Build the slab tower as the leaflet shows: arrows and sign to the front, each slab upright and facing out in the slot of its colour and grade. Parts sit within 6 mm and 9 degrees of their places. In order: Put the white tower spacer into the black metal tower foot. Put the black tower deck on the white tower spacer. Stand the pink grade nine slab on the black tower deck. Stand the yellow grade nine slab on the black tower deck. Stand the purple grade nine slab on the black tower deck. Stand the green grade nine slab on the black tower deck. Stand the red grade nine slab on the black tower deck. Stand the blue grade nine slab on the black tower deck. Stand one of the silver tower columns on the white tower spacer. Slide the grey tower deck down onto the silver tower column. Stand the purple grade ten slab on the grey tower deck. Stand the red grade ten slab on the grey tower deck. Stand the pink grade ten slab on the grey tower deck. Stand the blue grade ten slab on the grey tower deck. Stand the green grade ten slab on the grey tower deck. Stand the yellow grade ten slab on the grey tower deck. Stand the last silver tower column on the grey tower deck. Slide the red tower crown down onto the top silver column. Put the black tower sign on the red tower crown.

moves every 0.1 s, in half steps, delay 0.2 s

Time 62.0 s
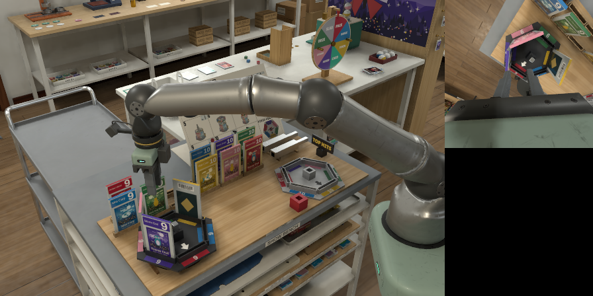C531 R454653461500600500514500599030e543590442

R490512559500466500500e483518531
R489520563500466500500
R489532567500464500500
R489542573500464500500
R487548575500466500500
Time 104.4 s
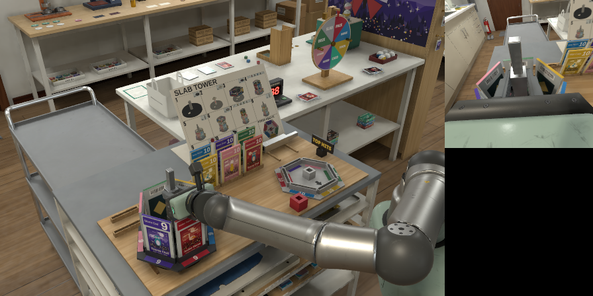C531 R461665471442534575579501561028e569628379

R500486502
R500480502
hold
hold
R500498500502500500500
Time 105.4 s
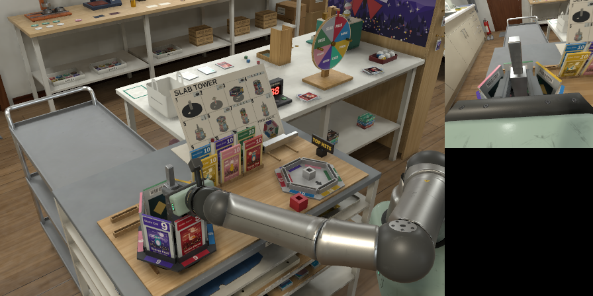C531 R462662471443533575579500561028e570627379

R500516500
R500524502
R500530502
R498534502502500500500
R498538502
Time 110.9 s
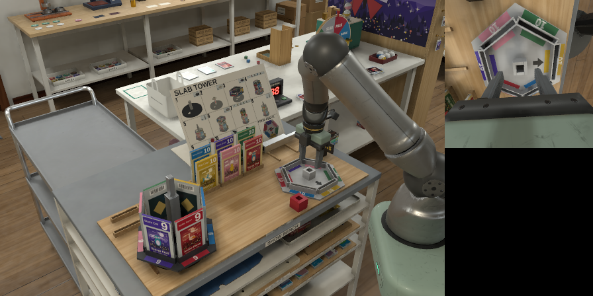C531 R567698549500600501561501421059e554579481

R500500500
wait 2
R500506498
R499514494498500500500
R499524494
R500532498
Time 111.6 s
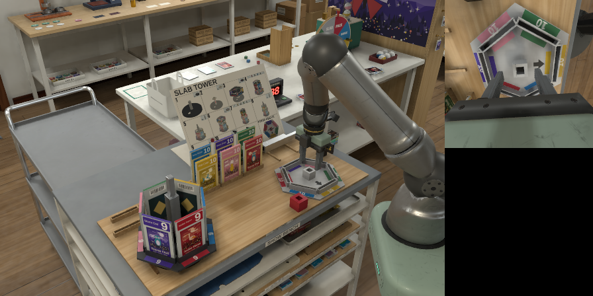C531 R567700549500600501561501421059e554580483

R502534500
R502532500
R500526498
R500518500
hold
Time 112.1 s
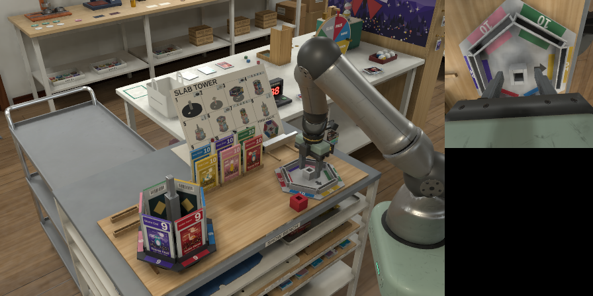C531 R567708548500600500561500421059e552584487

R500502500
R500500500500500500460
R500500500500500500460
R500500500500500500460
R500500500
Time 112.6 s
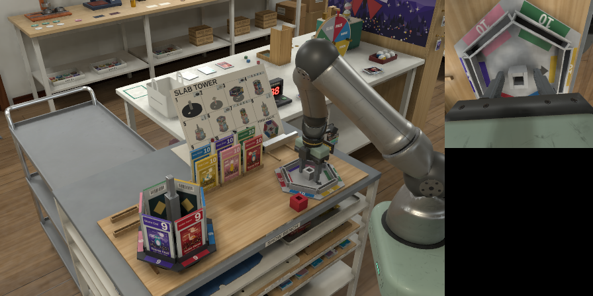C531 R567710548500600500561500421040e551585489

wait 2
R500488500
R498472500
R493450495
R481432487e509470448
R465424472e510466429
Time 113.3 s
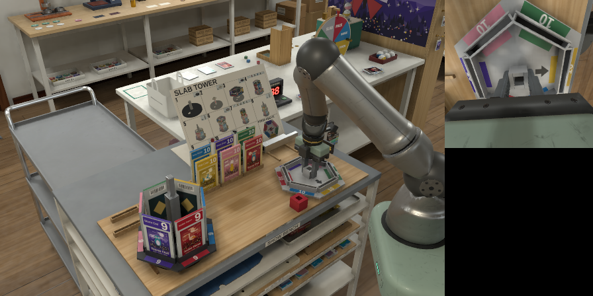C531 R567708548500600500561500421031e552583487

R446422461
R439426454
R434432451
R432436449
R430436449
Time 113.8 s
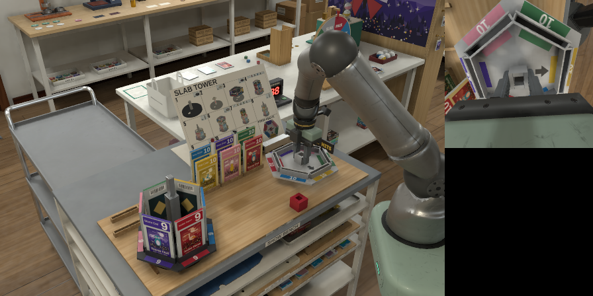C531 R556688540500600500561500421031e556574468

R428440448
R426442446
R427444446e509502446
R428446448
R424448446
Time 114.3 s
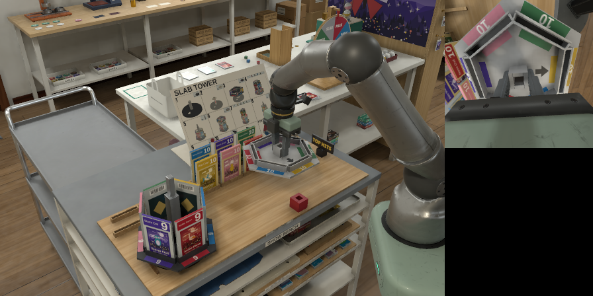C531 R536671525500600500561500421031e562570449

R424446446
R428440448
R430438449
R430440447
R427446446
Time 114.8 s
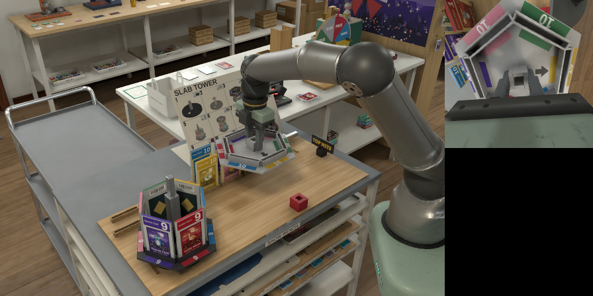C531 R516656511500600501561500421031e563571438

R425456442
R420468437
R417482433
R418490435e465538486
R418496435e461542489
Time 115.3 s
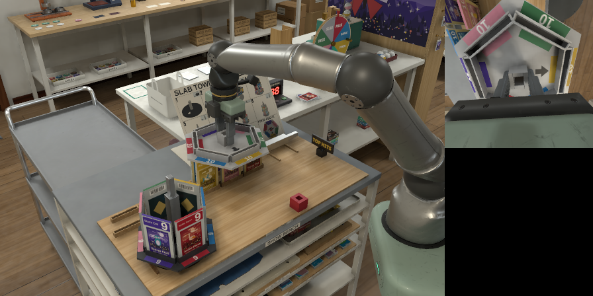C531 R495643495500600500561500421031e561575433

R417500433e460540495
R421504435e461540499
R426506440
R441508454
R458508469
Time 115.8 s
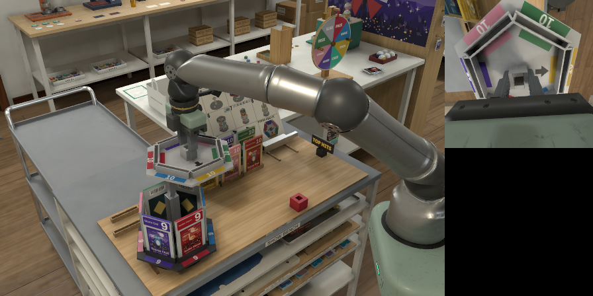C531 R472642476501600501561500421031e550586430

R477510484
R493510493
R500506500
hold
hold
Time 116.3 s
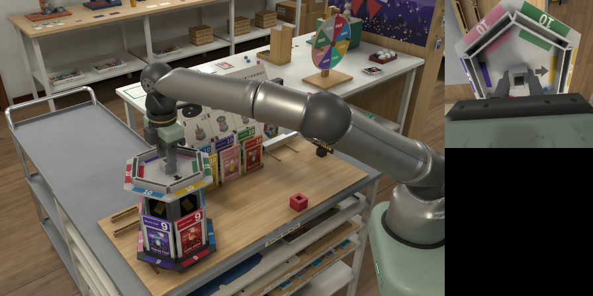C531 R462645468500600500561500421031e545592431

hold
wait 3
R502498502
hold
hold
R500496500
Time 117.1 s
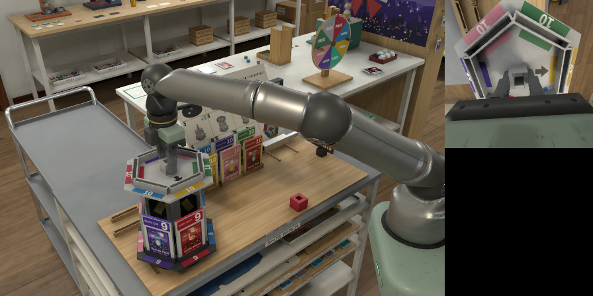C531 R462646469500600500561500421031e545592431

hold
R500502500
R500510500
R500516500
R500514500
R500518500
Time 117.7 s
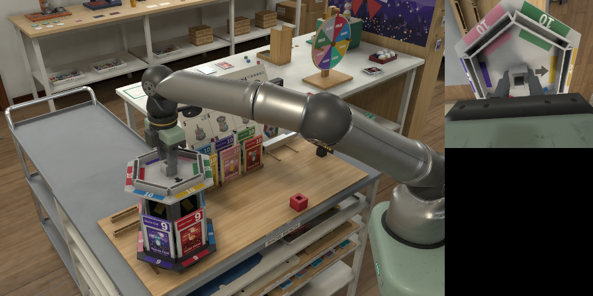C531 R462648469500600500561500421031e545592431

R500528500
R500534500
R502536500
R502536500
R500536500e492516491
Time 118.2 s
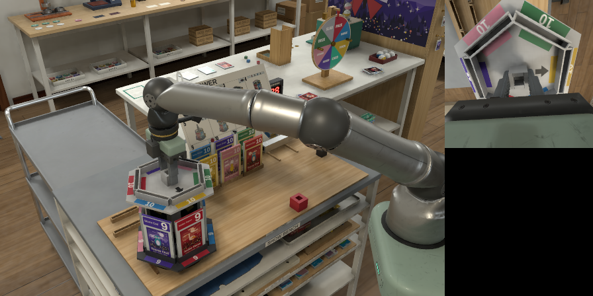C531 R462655469500600500561500421031e544594430

R500528500e490516492
R500516500
R502506500
hold
hold
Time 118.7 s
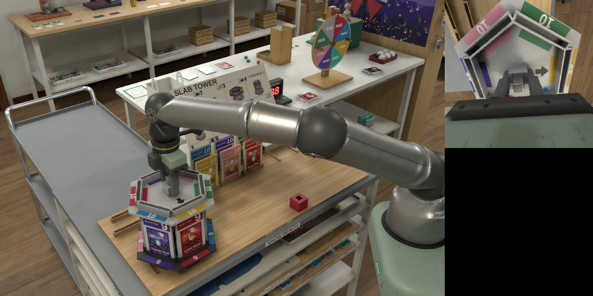C531 R462663469500600500561500421031e543597427

hold
R500500500498498500519
hold
hold
hold
hold
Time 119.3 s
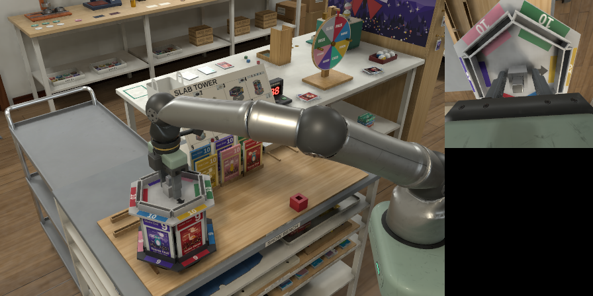C531 R462664469500600500562500421050e543597428

hold
hold
R500490500
R500476500
R500454500
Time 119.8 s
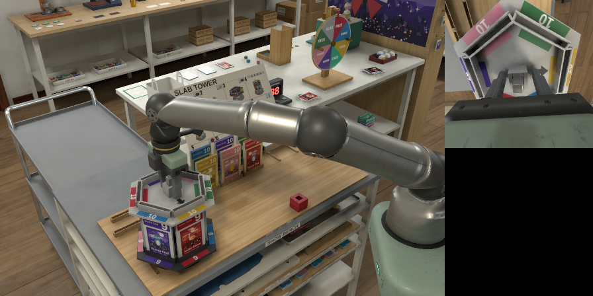C531 R462664469500600500562500421050e543597428

R500442500
R500446502
R501460504
R505476515
R510488533
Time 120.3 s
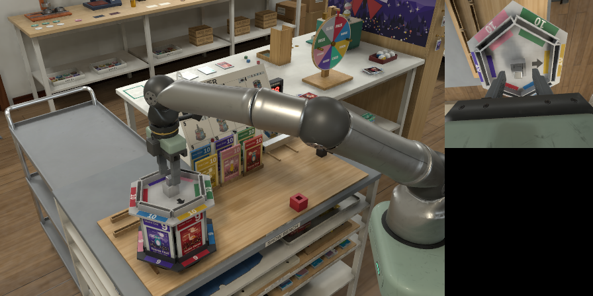C531 R462652469500600500562500421050e544593430

R518494556502500498500
R525496575e494494525
R530498588e493494532
R531498596502502500480e493492540
R532500598502502498500e492496544
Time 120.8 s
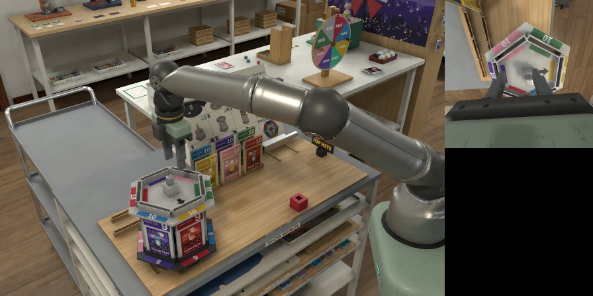C531 R466648481501600500562500421050e544591435

R532500598502500498500e490500546
R532502598504500497500
R532504598505500495500
R532510598507500493500
R530514598508500490500
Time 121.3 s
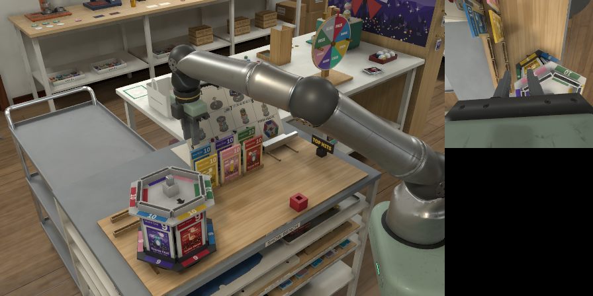C531 R475648508502600502561500421030e542590447

R533520598510500486500
R535526597513500481500e474540547
R533534594513500483500e475542543
R532542590510500488500e482538546
R529550584507500493500e486536547
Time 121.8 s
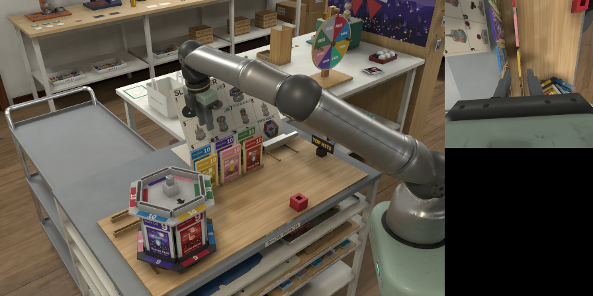C531 R484653535514598510561499421030e537597462

R523560575e488536545
R518566558
R516562542
R510546525
R506530509
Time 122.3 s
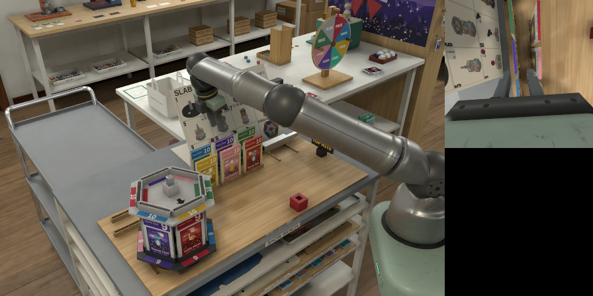C531 R492668556520597515561499421030e533607474

R502514502
hold
R500500500
hold
hold
R502504502502500500500
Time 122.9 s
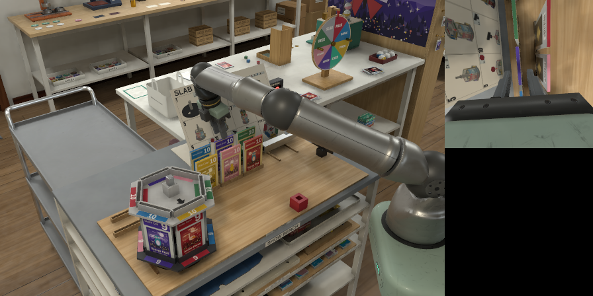C531 R493675560520597515561500421030e532610476

R505514503
R507528505
R509540506
R510544508
R509542506
R507534505
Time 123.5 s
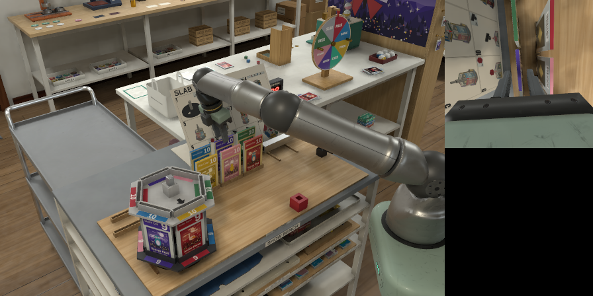C531 R495681561520597516561500421030e531611476

R505522503
R502510502
hold
hold
R500500500500500498470
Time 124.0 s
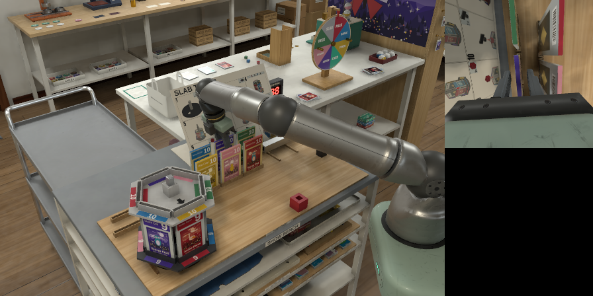C531 R496688562520597516561500421030e530614476

hold
R500500502500500500500
hold
R500500500
hold
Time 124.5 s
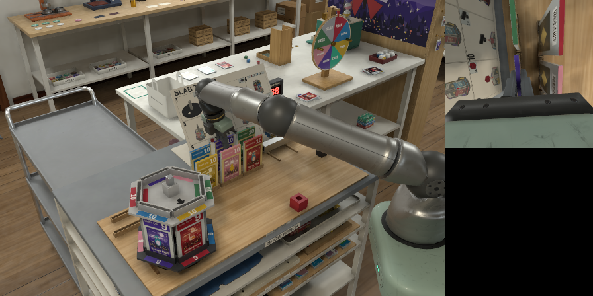C531 R496688562521596516561500421007e530614477

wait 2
R500488500
R500472500e501494496
R500454500
R500440498500498500500
R502422500500492500500
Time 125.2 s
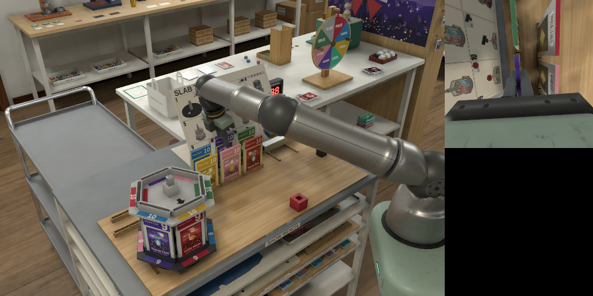C531 R496684562521596516561500421007e530613476

R502408498500486500500
R503410493500476500500
R503418491500468500500
R502432489500464498500
R500446488500464498500e517466479
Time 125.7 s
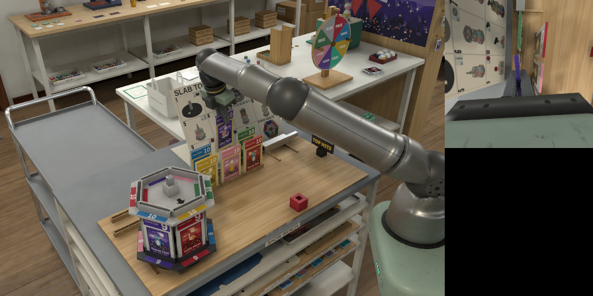C531 R497662561518597519572500431007e535602474

R497456484500464500500
R495460483500464500500
R493464481500464500500
R488468476500464500500
R483470473500464500500
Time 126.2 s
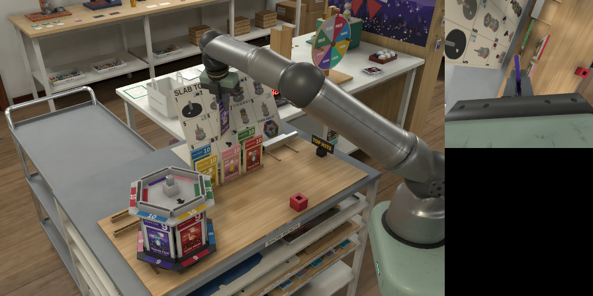C531 R496648557511596524592500460007e540592469

R480472469500464500500
R477476463500464500500
R472476458500462500500
R465478453500464500500
R461480450500464500500
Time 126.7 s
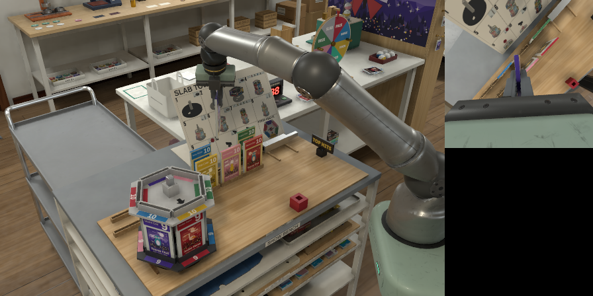C531 R491641548502596526600500494007e546583463

R456482445500464500500e508494478
R453482441500464500500
R448484438500464500500
R448484436500462500500
R448486436500462500500
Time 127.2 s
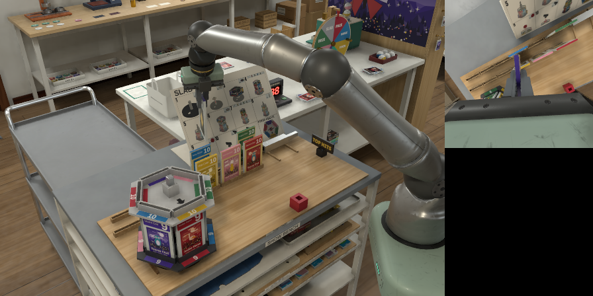C531 R479635533493596525596499529007e550580457

R448488436498464500500
R451488442498464500500
R458490448500464500500
R470490457500464500500
R477492463500464500500
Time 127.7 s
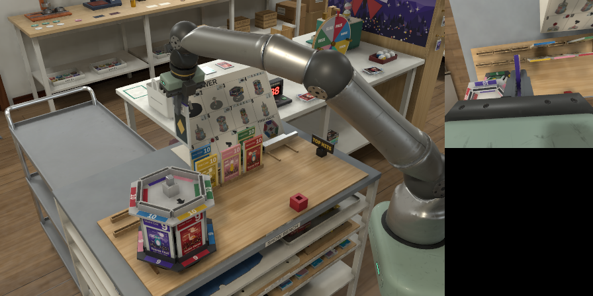C531 R465632516485597521579499561007e550580455

R483492473500464500500
R486494476500462500500
R490494477500462500500e506494501
R492496479498464500500e504494501
R490498479498464500500
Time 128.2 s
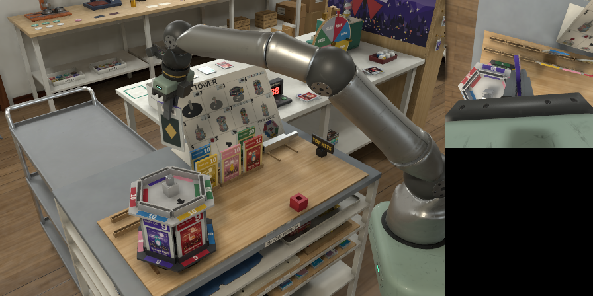C531 R459630507479597514553499585007e551578456

R490498479500464500500
R490498477500464500500
R490498475500464500500
R490500475500464500500
R490500475500462502500
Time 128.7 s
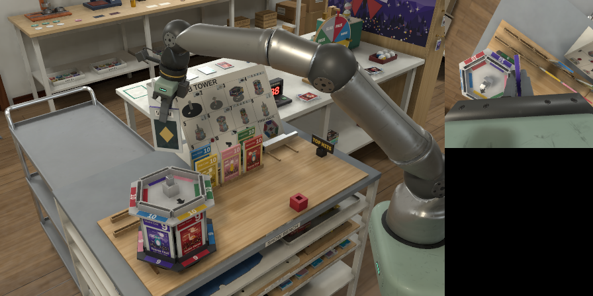C531 R457629501475597506521500598007e552577457

R487500474500462502500
R487500474500464500500
R487502474500464498500
R487500474498464500500
R489502473498464500500
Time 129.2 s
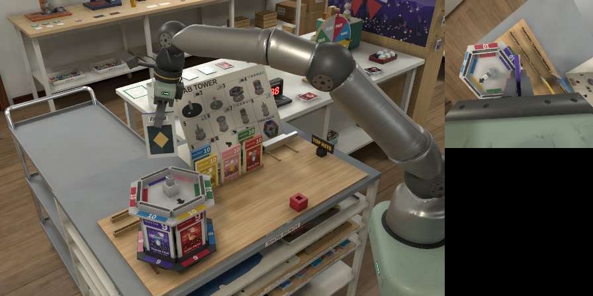C531 R453629494474597497485499599007e552578460

R489502473500464500500
R487504474500462500500
R490504475500464500500
R490504477500470500500
R493506481500476500500
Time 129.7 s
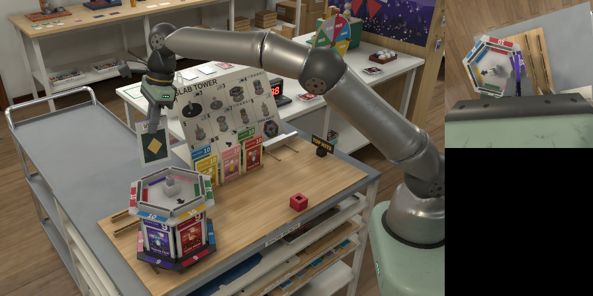C531 R450630487478597488451500587007e548581463

R496510490498486500500
R500512498
R500508498500500500500
hold
R500500500
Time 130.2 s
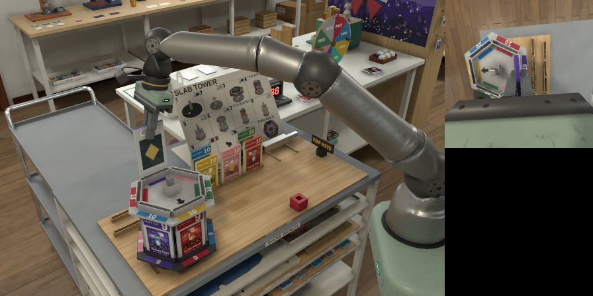C531 R449632484480597484439501579007e546584465

hold
R500502502500500500508
R501508504
R501514506
R503514504
R502508502
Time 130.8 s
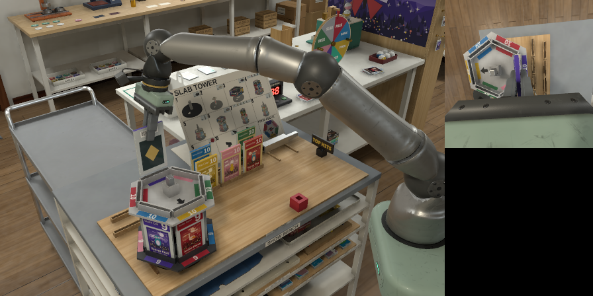C531 R449633484480597484439500579007e546584464

R500506500
R500510500
R500518500e498502490
R502520500
R500518500
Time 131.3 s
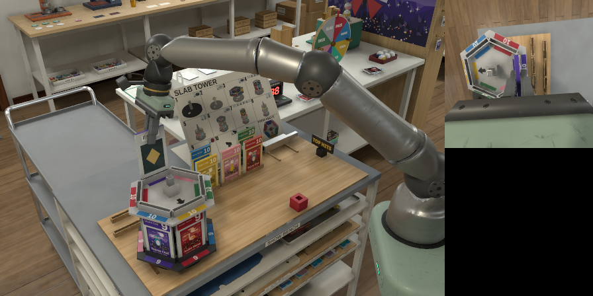C531 R449636485480597484439500579007e546583464

R500510500
hold
hold
R500500500
hold
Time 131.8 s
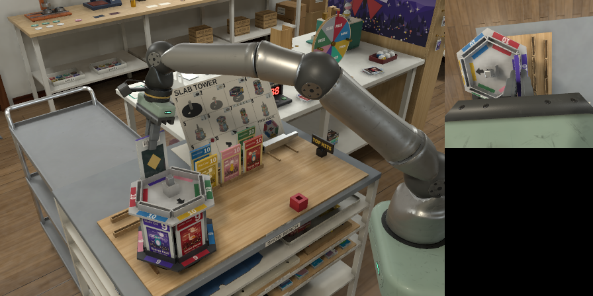C531 R449640485480597484439500579007e546583463

hold
hold
R500500500500500500510
R500500500500500500506
hold
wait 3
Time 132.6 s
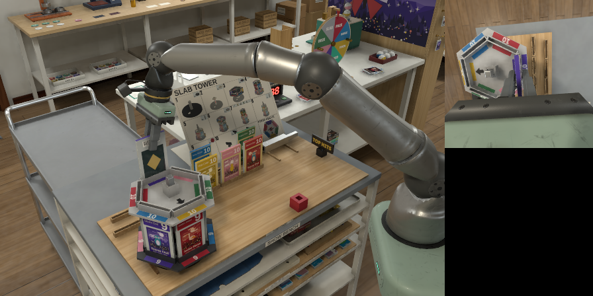C531 R449640485480597484439500579013e546584463

hold
hold
hold
R502488502500500500517
R505474503
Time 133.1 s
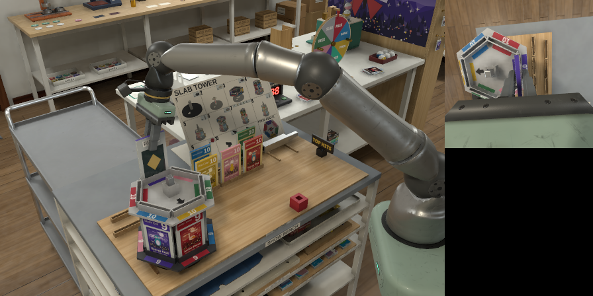C531 R449640485480597484439500579013e546584463

R510454508
R514442510
R512448510
R512464510
R520480519498500502500
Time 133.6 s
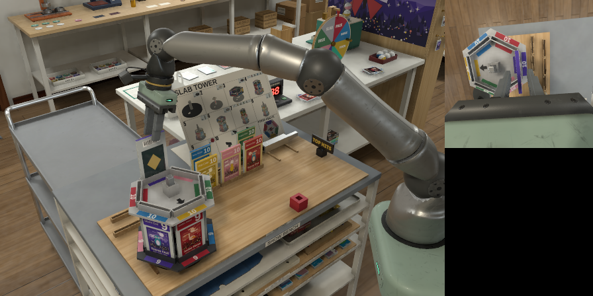C531 R451631486480597484439500579030e548582464

R532490531497500505500
R549494548497500507500
R562500564495500507500
R571502571494500509500
R572506573492500510500
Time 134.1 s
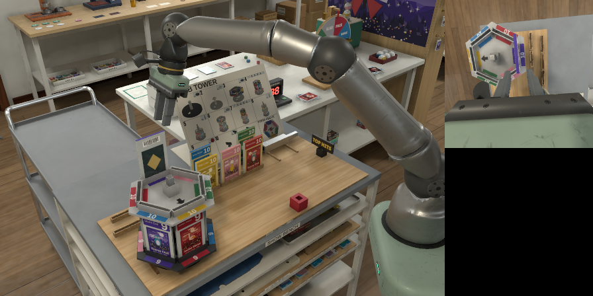C531 R459626493476596482439500579030e555575466

R570510573492500510500e545474523
R568518575492500512500e539480524
R566528574490500512500
R563536572488500514500
R557544571489500516500
